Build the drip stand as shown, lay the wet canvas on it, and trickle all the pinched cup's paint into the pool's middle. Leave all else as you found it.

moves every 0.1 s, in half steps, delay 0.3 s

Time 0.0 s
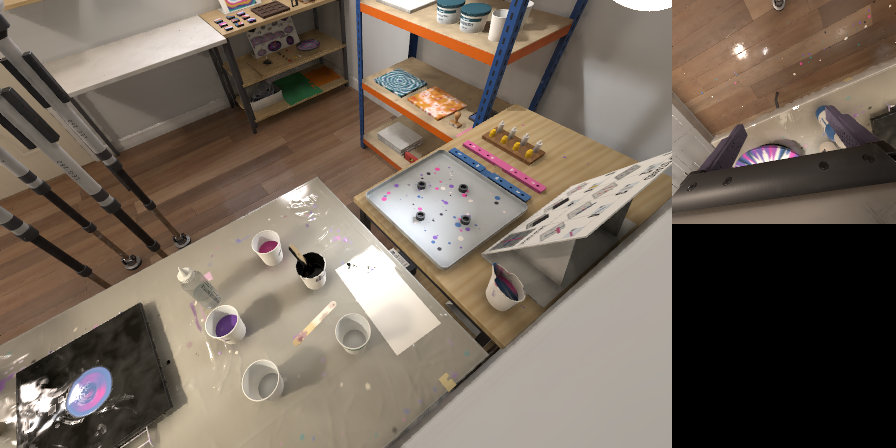C553 R214642302500600500593500537110e153602365

hold
B500501500
B501503501
B501507502
B502510504
B503514505
B504517506
B504520507
B505523508
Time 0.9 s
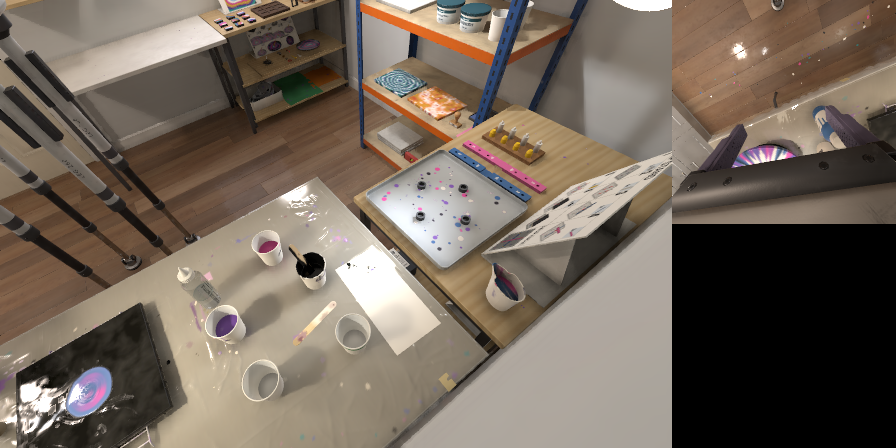C553 R218642302500600500593500538110e156602365

B505526508
B506529509
B506531511
B507534512
B507536512
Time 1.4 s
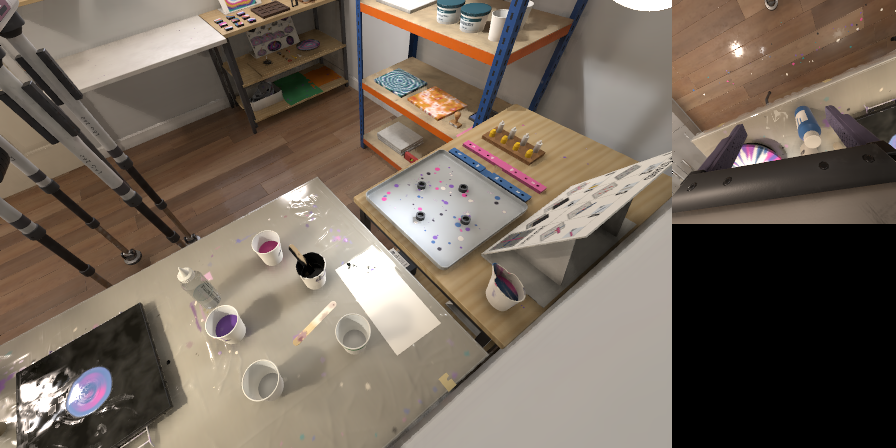C553 R233642305500600500592500540110e170602366

B508538513
B508540514
B509542514
B509543514
B509544515
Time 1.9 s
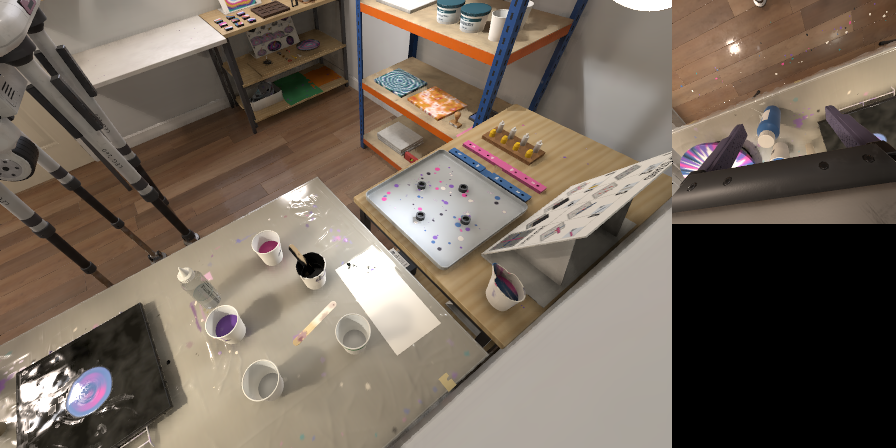C553 R258642309500600500590500544110e192602368

B509545516
B509546516
B509546516
B509546516
B509546516
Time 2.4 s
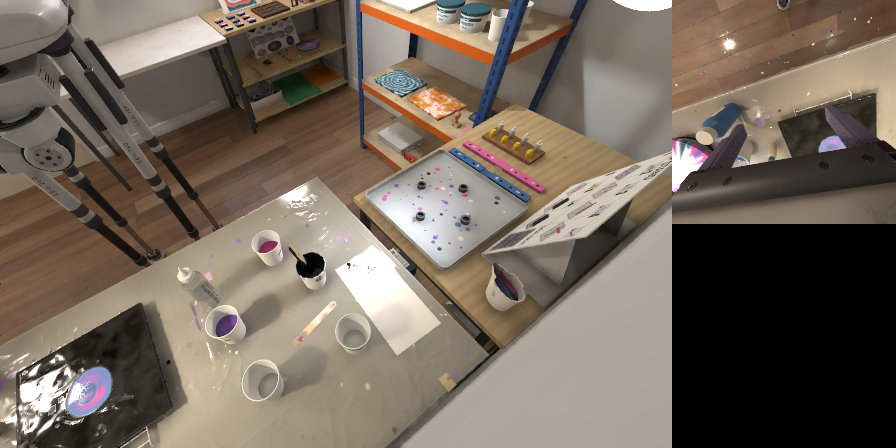C553 R289642317500600500587500549110e221602372

B509546515
B509546515
B509545515
B509543515
B509542514
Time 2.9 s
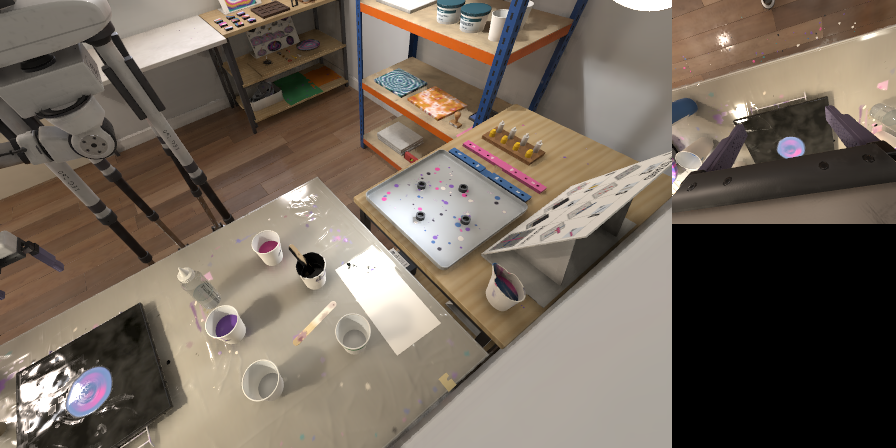C553 R319642326500600500585500553110e250602378

B508540514
B507539513
B507537513
B507534512
B507532511
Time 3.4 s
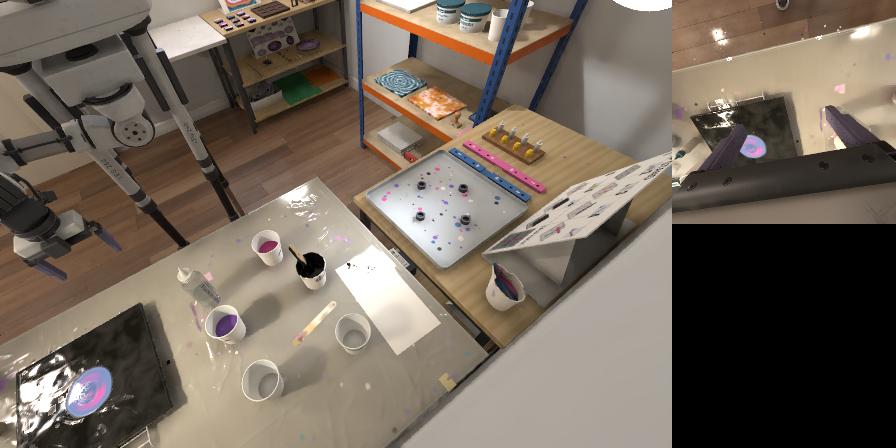C553 R352642337500600500581500558110e278602384

B506529510
B506527509
B505524508
B504521507
B503517506
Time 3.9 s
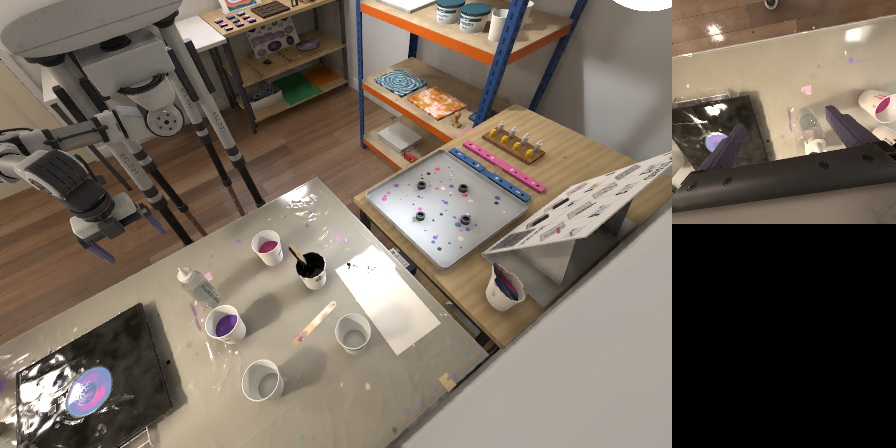C553 R375642347500600500579500562110e299602391

B503514505
B503511504
B502508502
B501504501
B501502501
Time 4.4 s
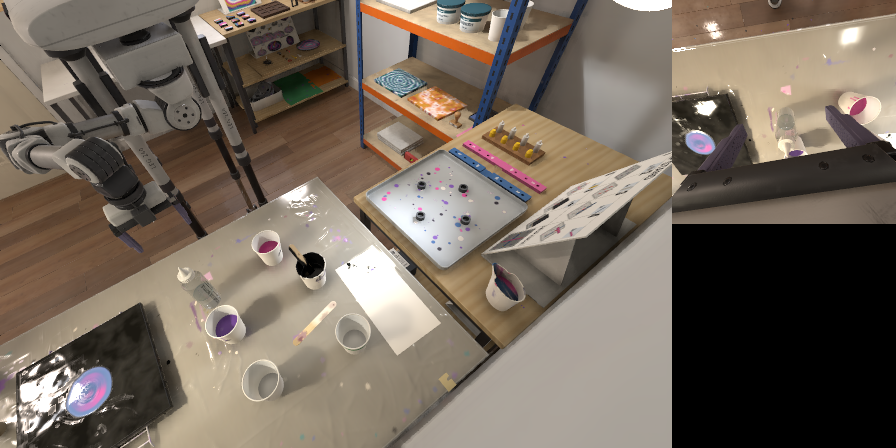C553 R388642353500600500577500564110e311602395

B502503502
B504507503
B506511504
B508515506
B511518507
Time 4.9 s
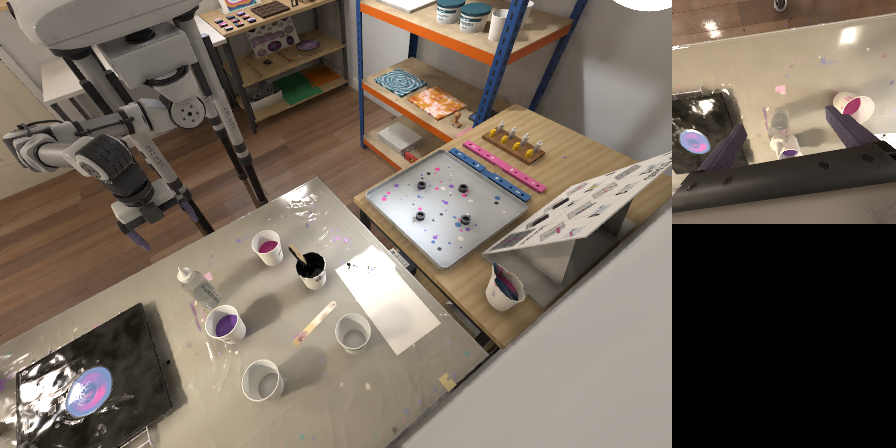C553 R392642354500600500577500564110e314602396

B513522509
B515525510
B516528511
B518531512
B520534514
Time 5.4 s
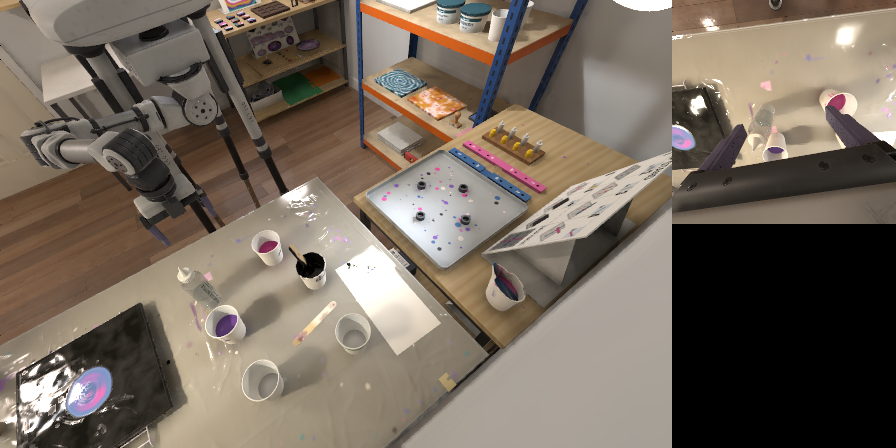C553 R405642357500600500575500566110e326602397

B522537515
B523539516
B523541517
B524542517
B525544517
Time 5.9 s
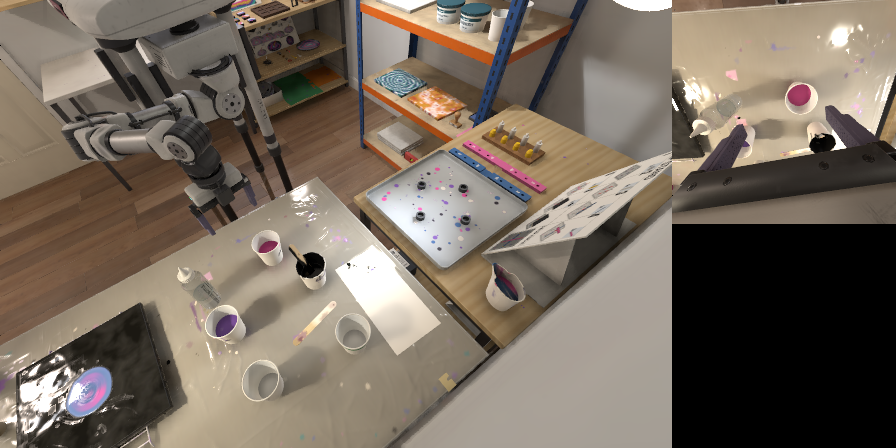C553 R431642364500600500572500569110e350602400

B526545518
B527546519
B527546519
B527546519
B526546519
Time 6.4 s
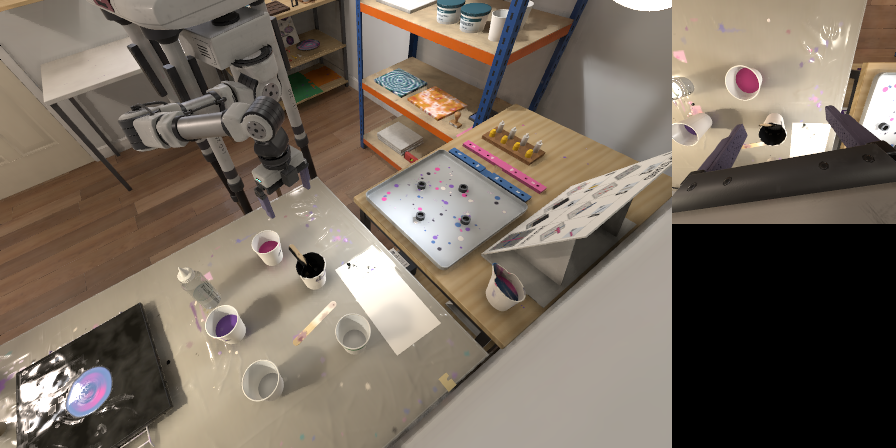C553 R465642376500600500567500574110e383602406

B526545518
B526544518
B525543517
B524542517
B523540516
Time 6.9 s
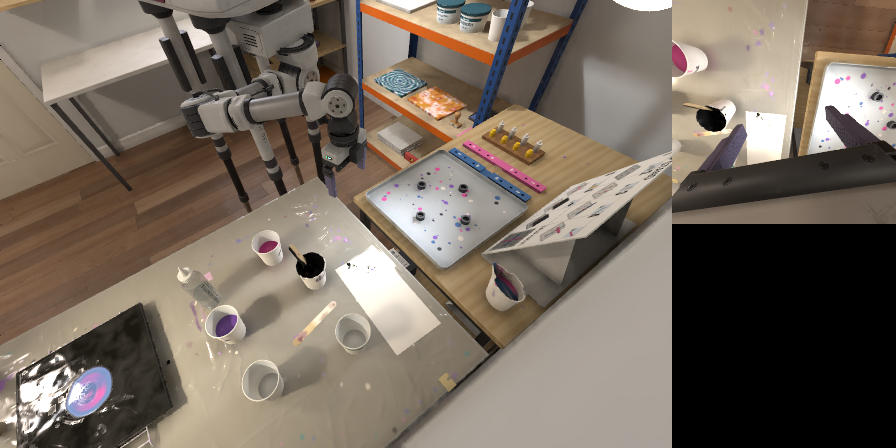C553 R502642390500600500562500578110e417602415

B522538516
B521536514
B519533513
B517530512
B515527511
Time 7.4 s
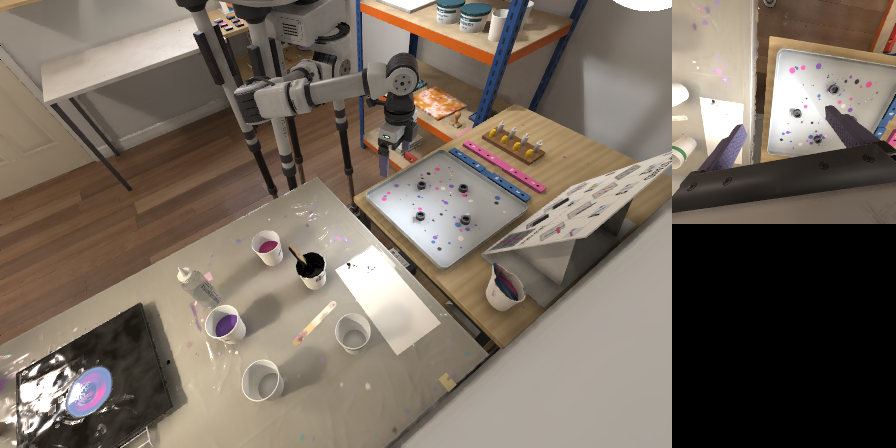C553 R533642405500600500557500582110e447602425

B514523510
B512520508
B510516507
B508513505
B505509504
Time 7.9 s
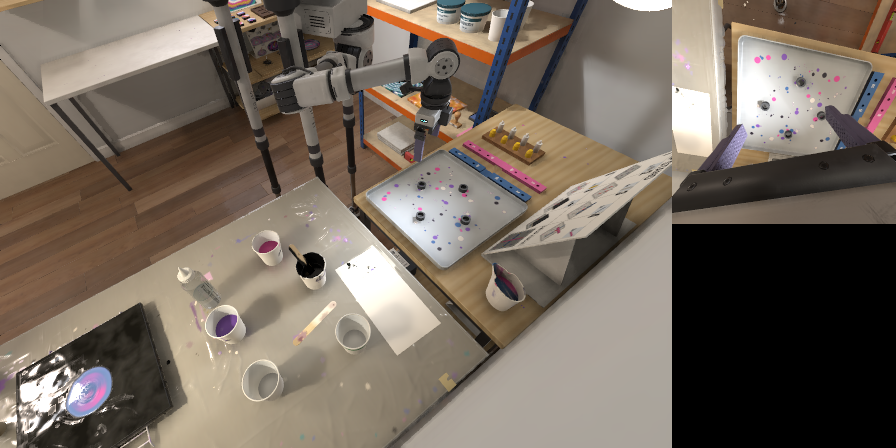C553 R553642416500600500554500584110e468602433

B503505502
hold
hold
hold
hold
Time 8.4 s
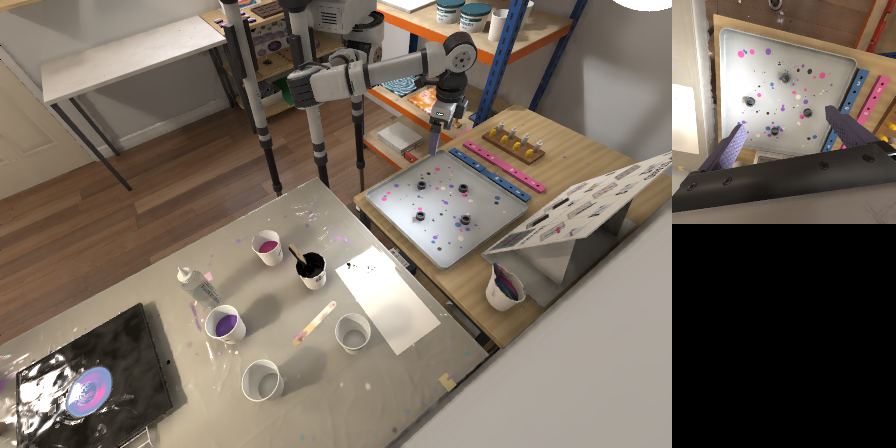C553 R564642422500600500552500585110e477602436

hold
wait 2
R522506512500502500460
R545514525500506500460
R571520540500510500460
R586524548500512500500
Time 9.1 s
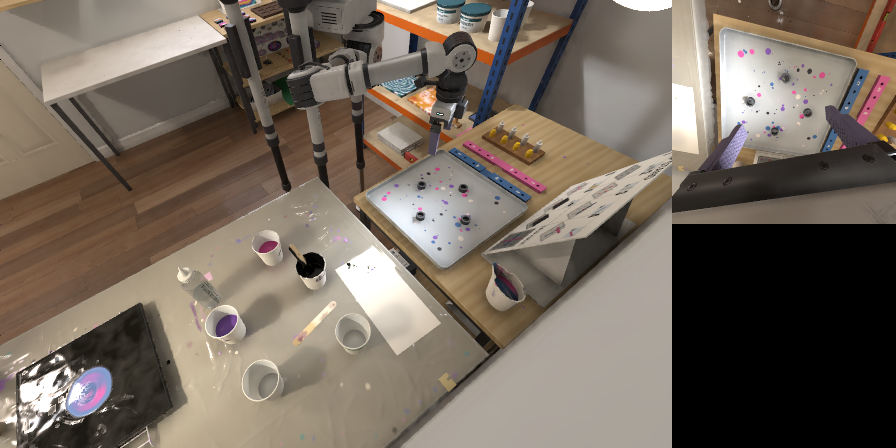C553 R563642422500600500552500585110e477602436

R595526553500512500500
R597528555500512500460
R597528557500514498460
R597528555500514498460
R599528555500512500500
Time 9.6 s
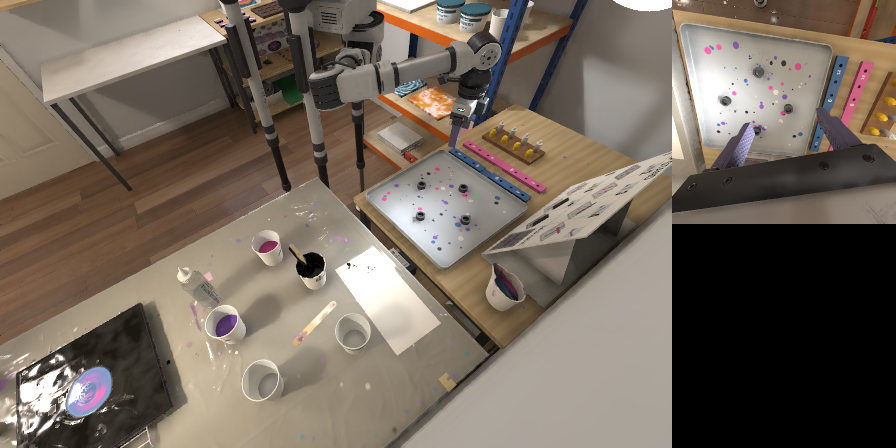C553 R582647432499600500559501581080e493601430

R599528555502512500500
R597528555500514498500
R597528555500514498500
R597528557500512498500
R597528555500512498500
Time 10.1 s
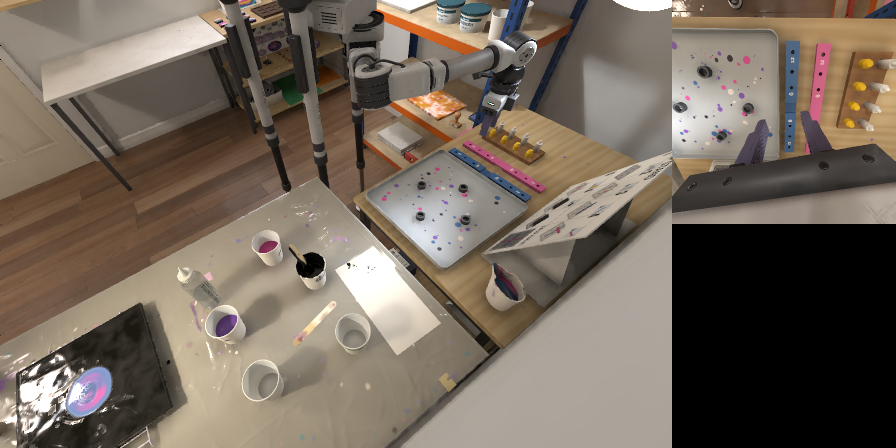C553 R606654445499600500567501574046e521601427

R599528555500514498500
R599528555502514500500
R593526553502512500500
R586524548500512498500
R569520538500510498500
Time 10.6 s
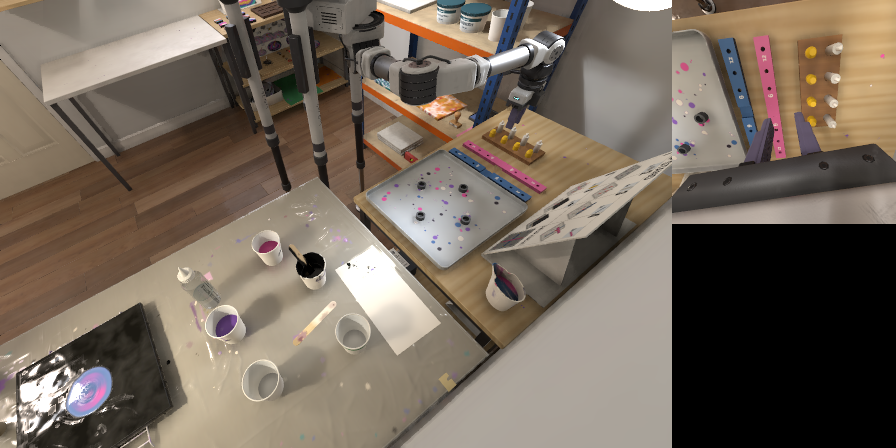C553 R635662460500600500577500564030e549603433

R548514527500506498500
R524506511
R508502503
hold
hold
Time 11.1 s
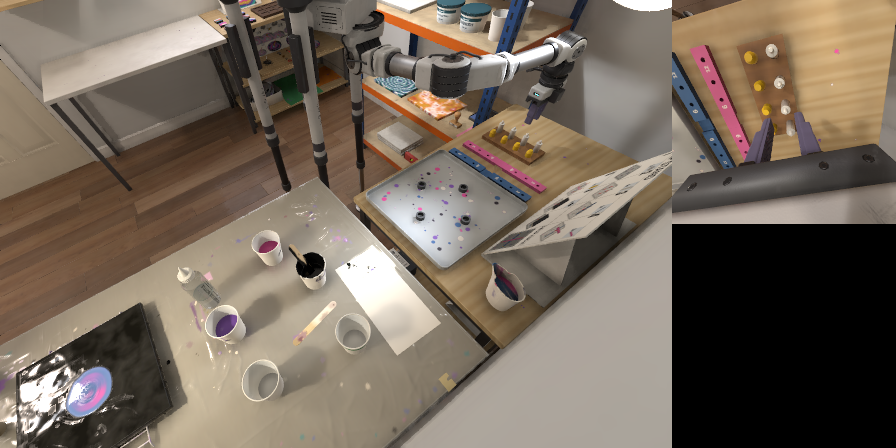C553 R655668472499600500583500556030e570607443

hold
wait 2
R499520492
R498540486
R500550486
R501550490
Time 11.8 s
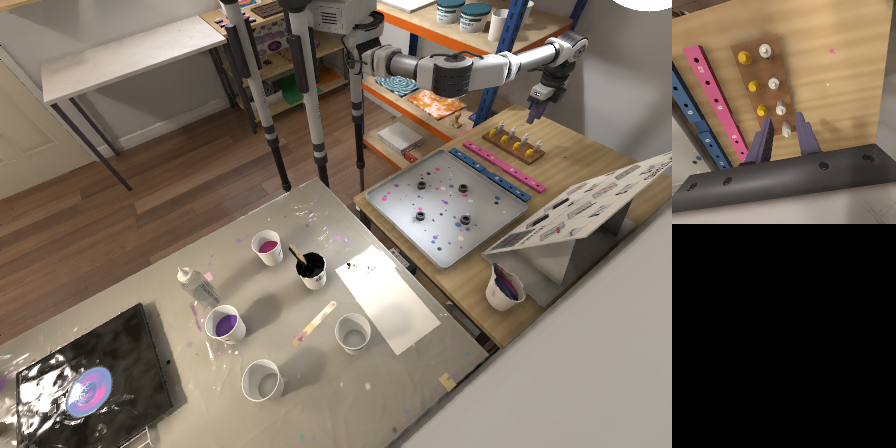C553 R656668472500600500583500556030e570607444

R499548494
R500546498
R500544500
R500540500
R500526500
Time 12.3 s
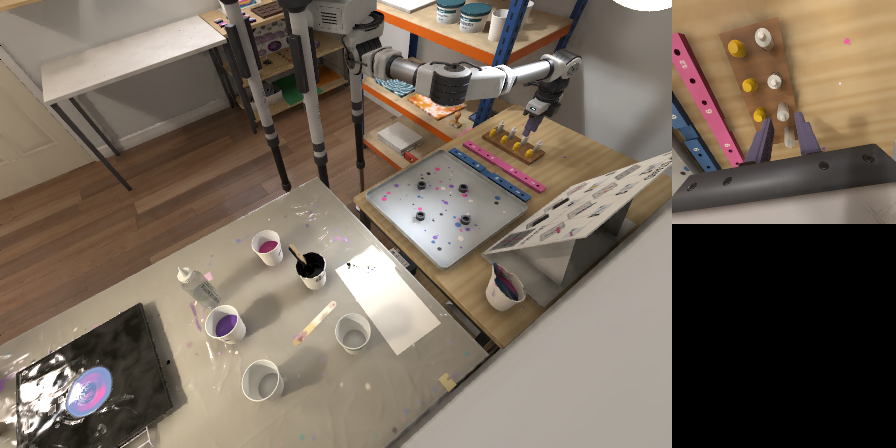C553 R656680469500600500583500556030e570613443

hold
hold
R500500500500500500470
hold
hold
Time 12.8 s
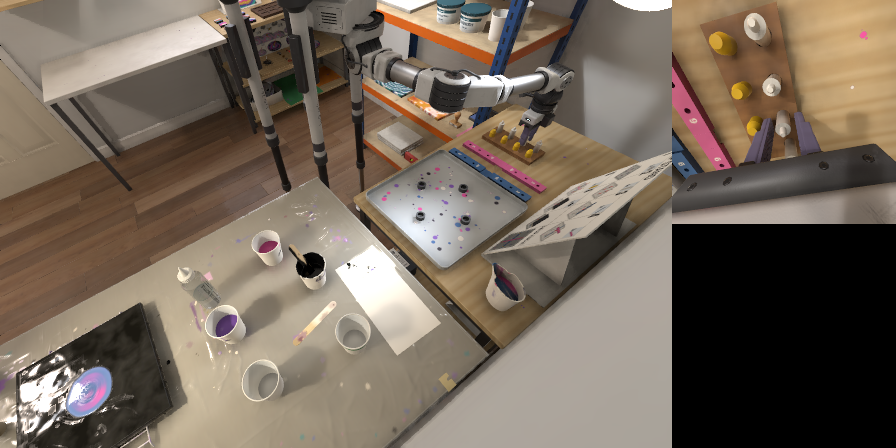C553 R656688469500600500583500556030e570617443

hold
hold
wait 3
R500470500
R496442498
R478426485
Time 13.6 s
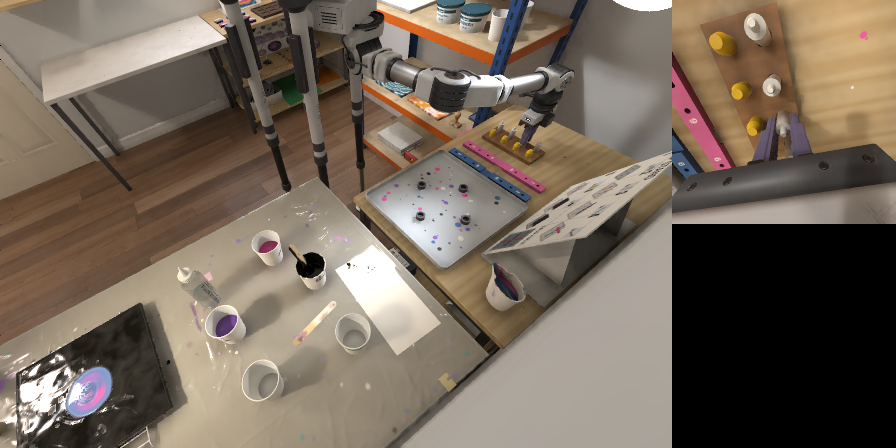C553 R656688469500600500583500556017e570617443

R458432469
R435456449
R422482441
R414500436500500502500
R414504436
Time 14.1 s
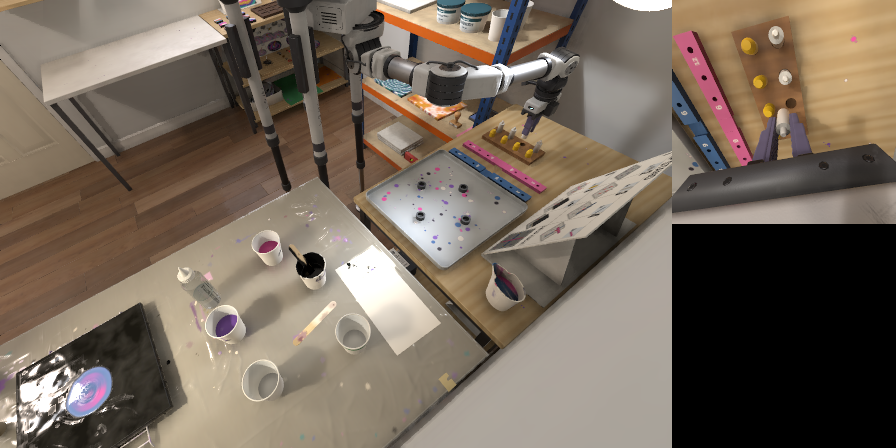C553 R651675466501600500583500556017e565610440

R414506436
R414506436
R413506434
R413504434
R414506436
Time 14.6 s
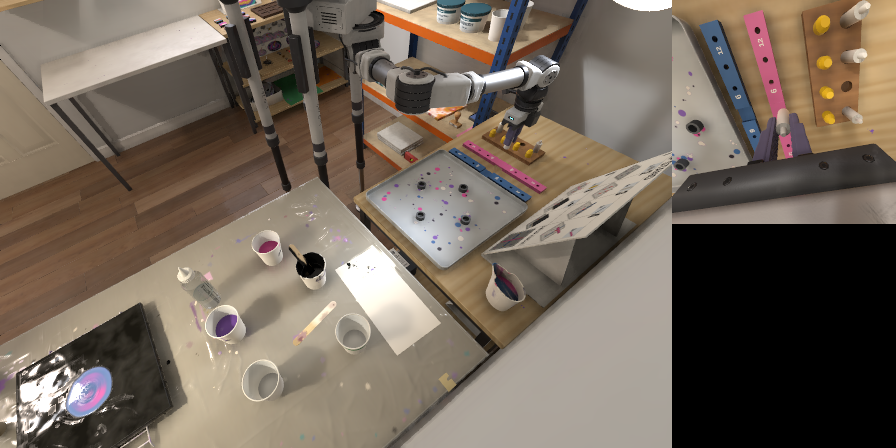C553 R629673450500600500583500556017e542608429

R414506436
R414506436
R414506436
R413506434
R413506434
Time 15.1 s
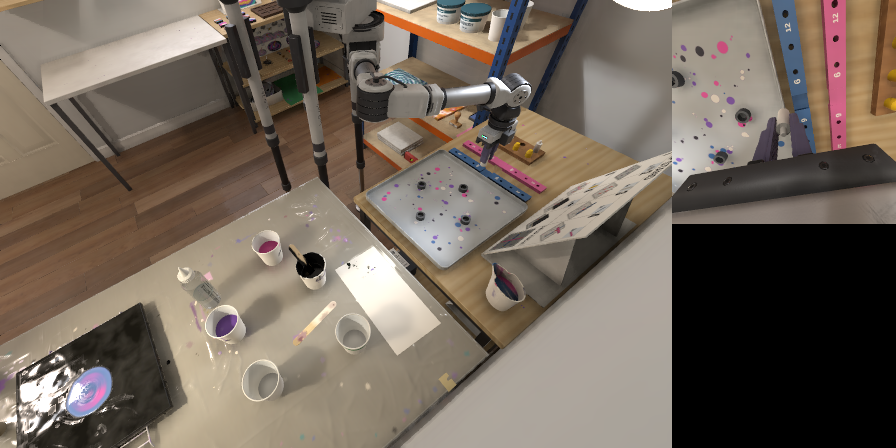C553 R608675435500600500583500556017e516608426

R414506436
R414506436
R412506436
R414506436
R414506436
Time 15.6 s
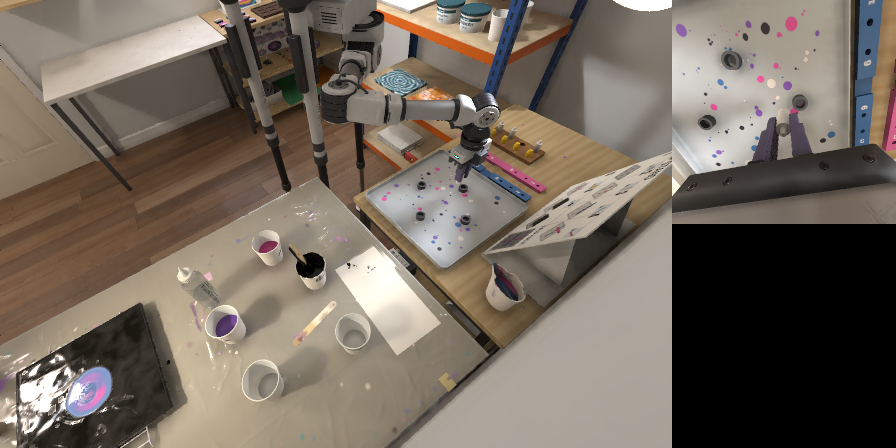C553 R585676418500600500583500556017e494609429

R418508437
R434516452
R456522467
R478516483498500500500
hold
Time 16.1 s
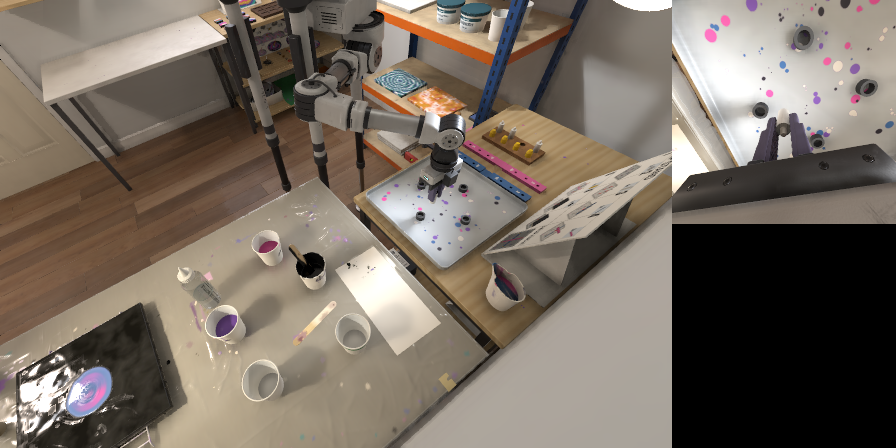C553 R559678400500600501583500556017e477610435

hold
R500500500
hold
hold
hold
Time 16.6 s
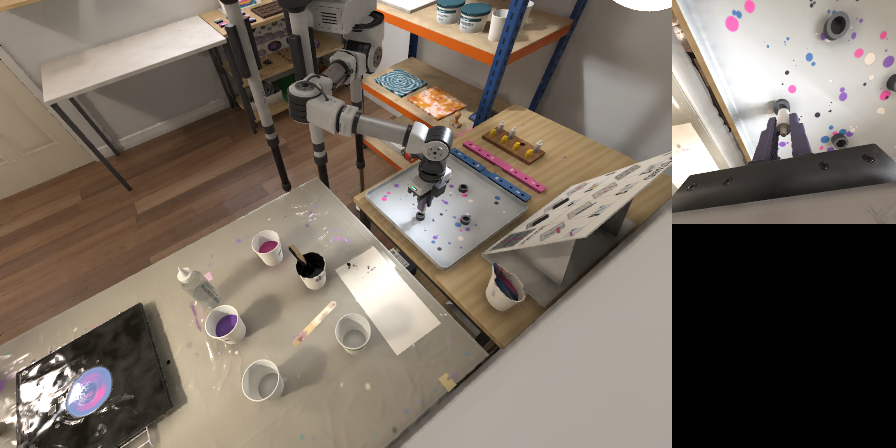C553 R553681396500600500583501556017e473611436

hold
R500502500
R498506500
R498510498
R498510498
R498510500
R498510500
R500510500
R500510498
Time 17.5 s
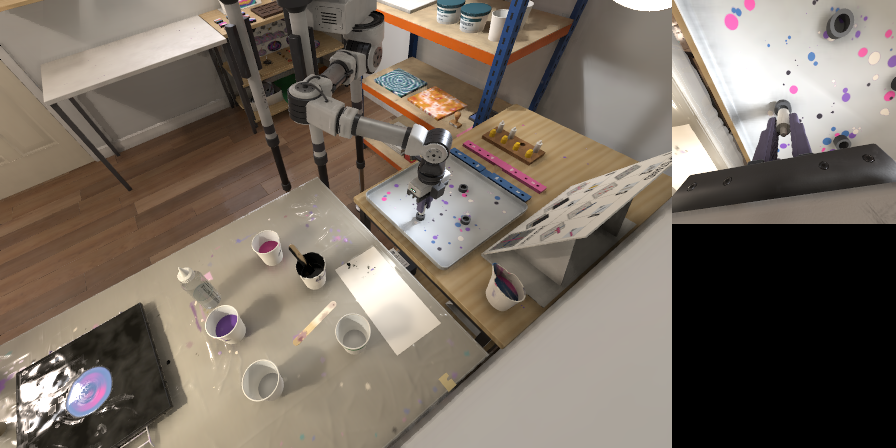C553 R553683395499600500583501556017e473612436

R500510500
R500510500
R500512500
R500510500
R500510500
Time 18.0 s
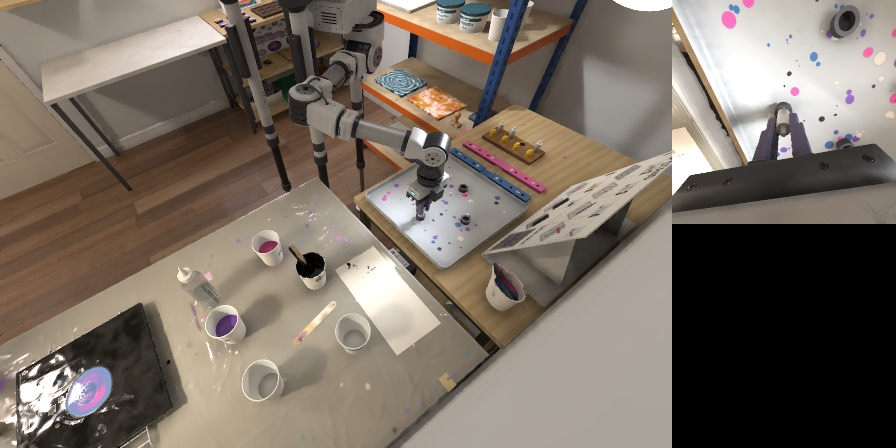C553 R552685395499600500583500556017e473613436

R500510500
R500506500
R500504500
hold
hold
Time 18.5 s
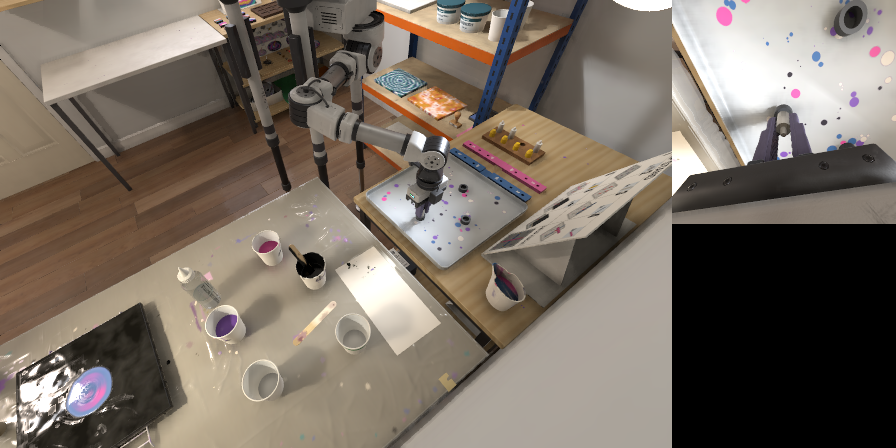C553 R552688395499600500583501556017e473615436

R500500500
hold
hold
hold
R500500500500500500514
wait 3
R500490500
R500464500
R504434502
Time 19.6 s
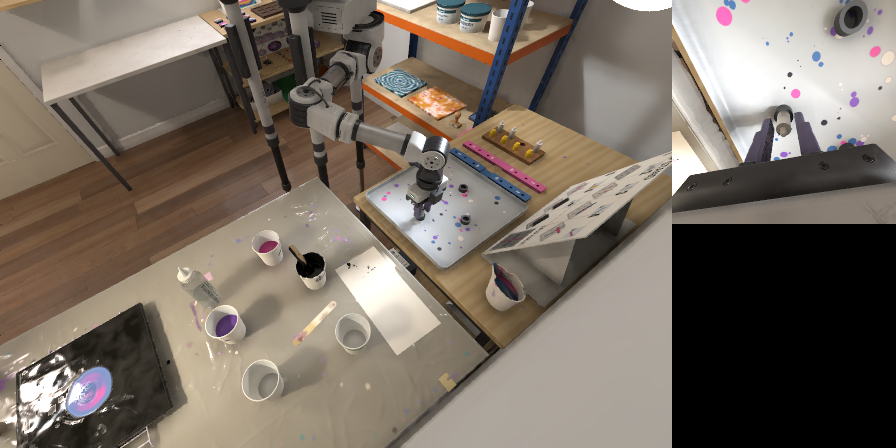C553 R552688395499600500583501556031e473615436

R515412508
R535414522
R565442538
R587474552
R596496559
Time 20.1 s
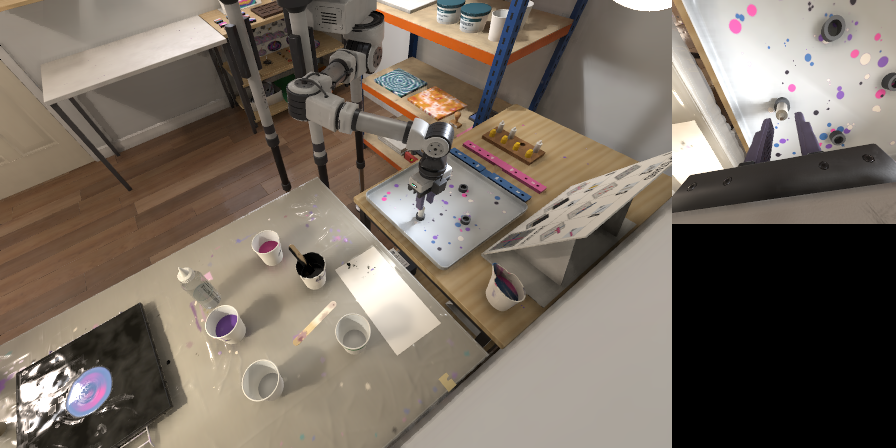C553 R554676396500600500583501556031e474608436

R598504559
R598506559
R598508559
R598508559
R600508558
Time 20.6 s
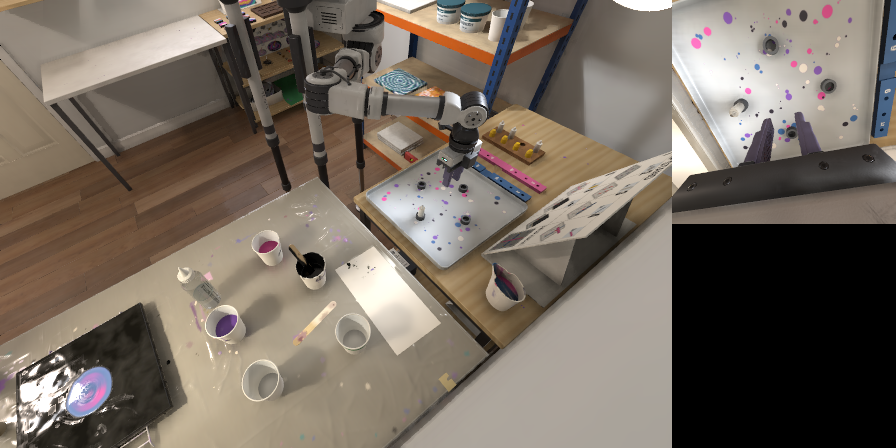C553 R575668409499600500583501556031e489604431

R598508559
R598508559
R598506559
R598506559
R598508559
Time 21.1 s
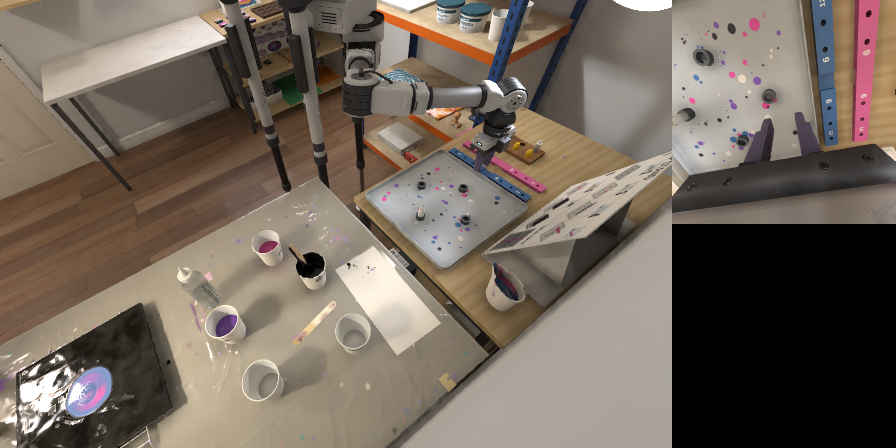C553 R602670424499600500583501556031e512604426

R598508559
R598508559502500498500
R598508559
R598508559
R596506557
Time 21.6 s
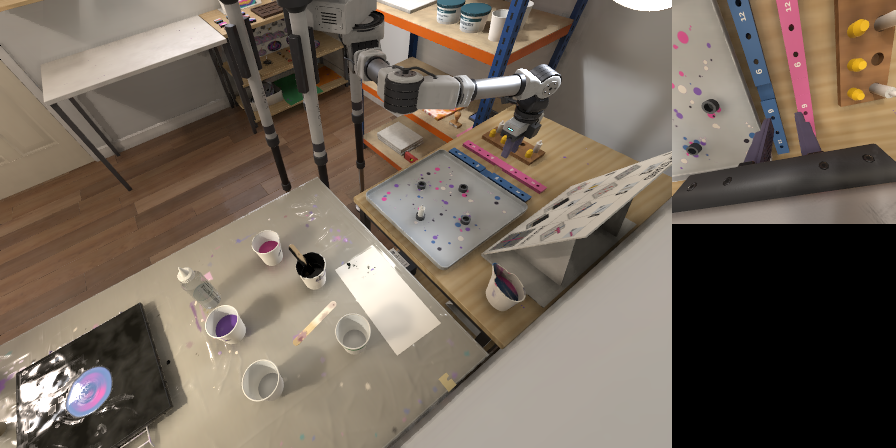C553 R628672439499600500583501556031e539606429

R591506553
R578506547500500500500
R559506535
R537504522
R517500510
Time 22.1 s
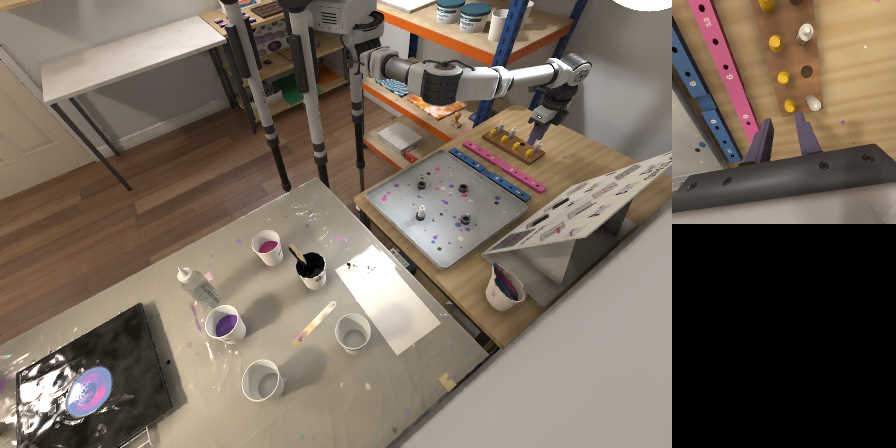C553 R654674453500600500583500556031e565609440

hold
hold
hold
hold
hold
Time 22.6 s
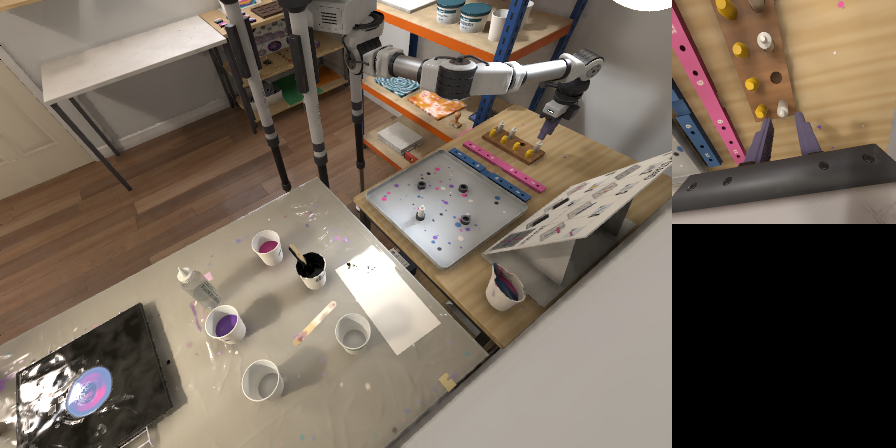C553 R663675459500600500583500556031e574611446

hold
R500518498
R498536498
R498544500
R500544500
R500542500
R500538500
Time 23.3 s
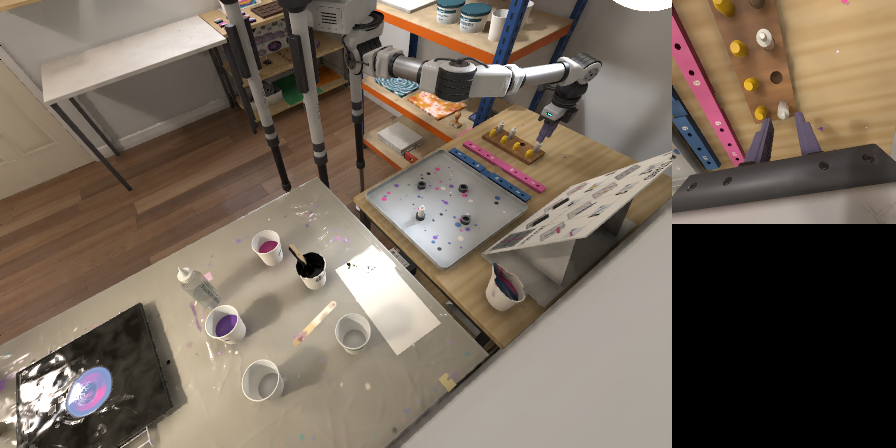C553 R663677459500600500583500556031e574612446

R500522500
R500508500
hold
R500500500500500498469
hold
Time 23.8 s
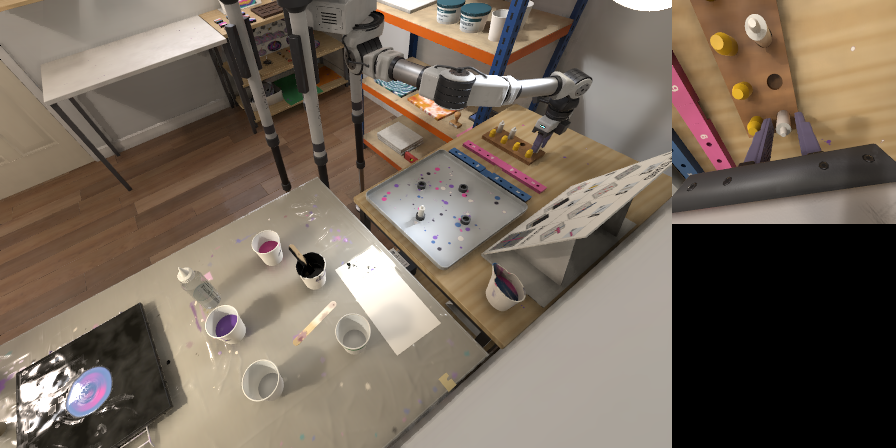C553 R663688459500600500583500556031e574617446

hold
hold
hold
hold
hold
hold
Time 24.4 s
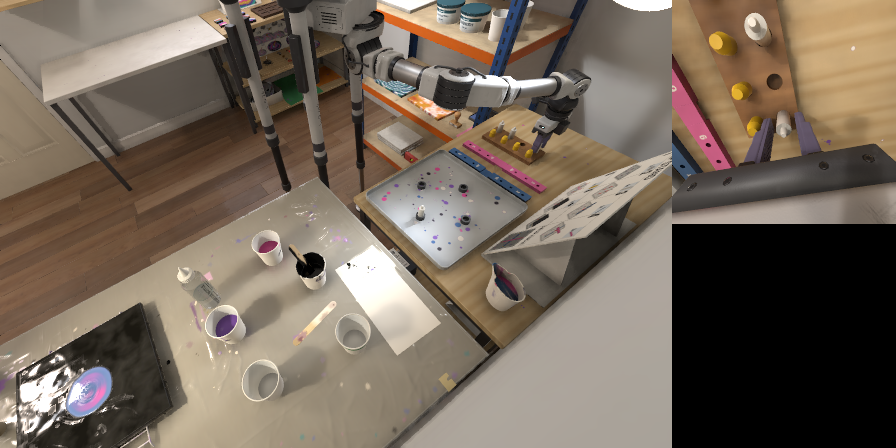C553 R663688459501600500583499556031e574617446

hold
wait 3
R500470500
R496440498
R473424491
R444432483
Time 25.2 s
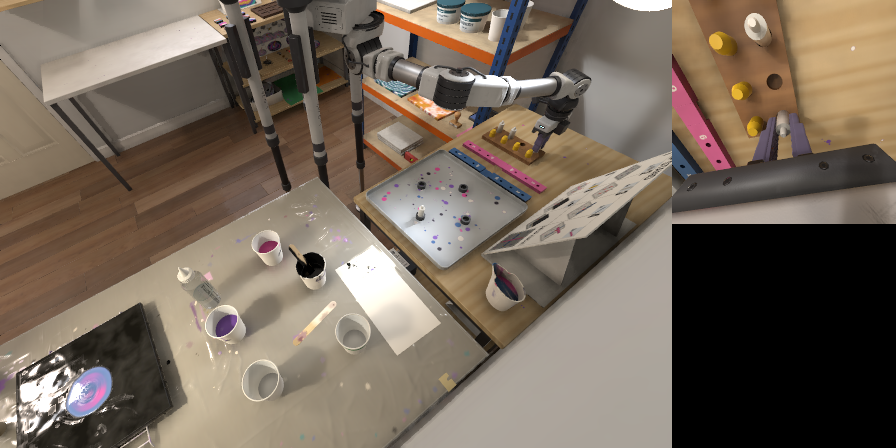C553 R663688459501600500583499556017e574617446

R416458472500500502500
R399486468
R391504467500500502500
R391506467
R391508465
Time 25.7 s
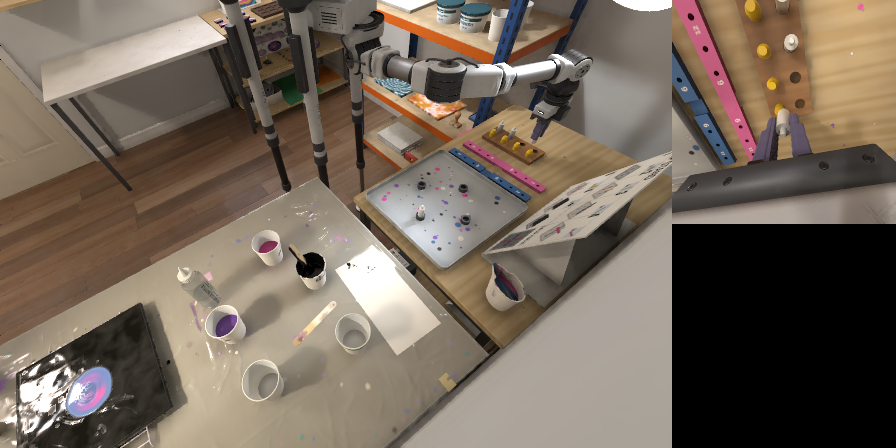C553 R652673455501600500583499556017e563608439

R391508465500500502500
R391508467
R391508467
R391508465
R391508465
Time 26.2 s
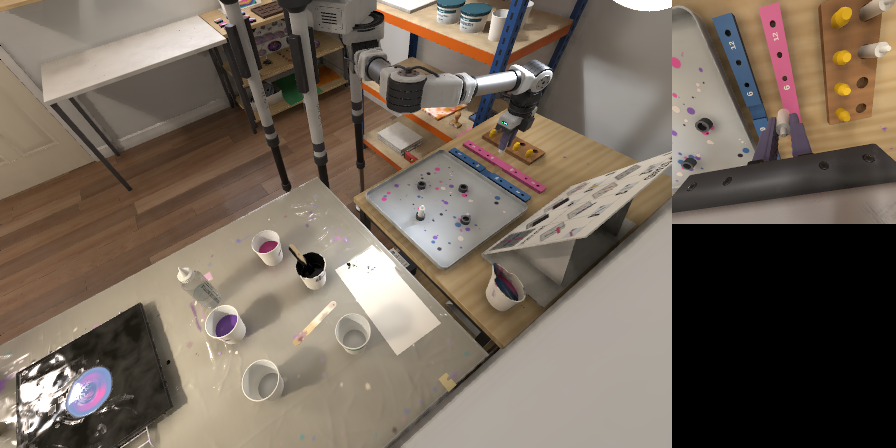C553 R623674447501600500583500556017e536606428

R393508467
R393508467
R393508467
R391508467
R391508467
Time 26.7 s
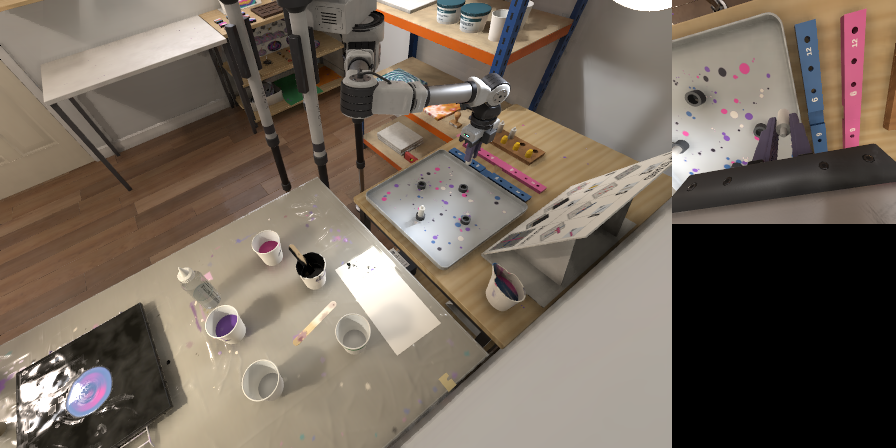C553 R595676439500600500583500556017e506605427

R397510466498500502500
R418518474
R444524483
R471518491
hold
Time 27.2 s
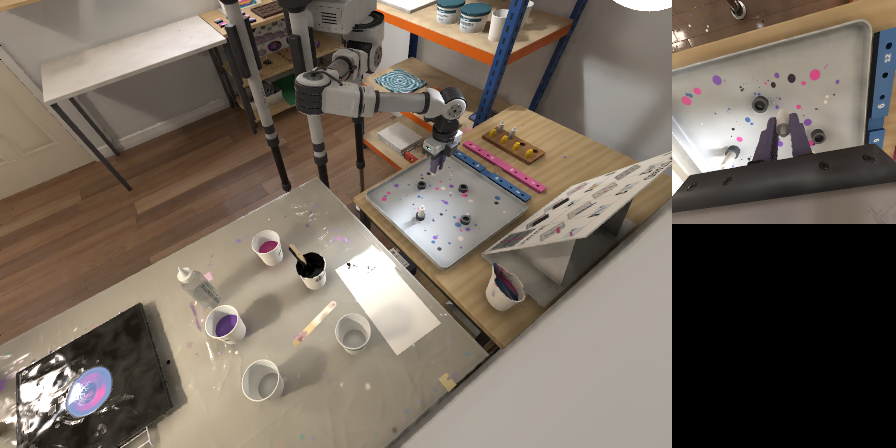C553 R566678430500600500583500556017e477605435

hold
hold
hold
hold
hold
